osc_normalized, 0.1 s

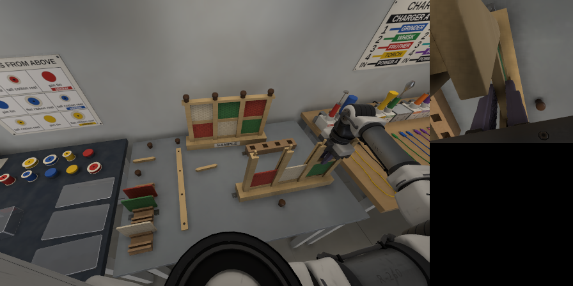R 751 -296 898, 0 0 -100, -91 -42 0, 13. Base. Head 14 48. Camera 247 19 1453, 65 16 -74, 24 -97 0

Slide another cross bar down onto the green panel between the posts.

[0.000, 0.000, 0.000, 0.000, 0.000, 0.000, 0.35, 0.000, 0.000, 0.000, 0.000, 0.000]
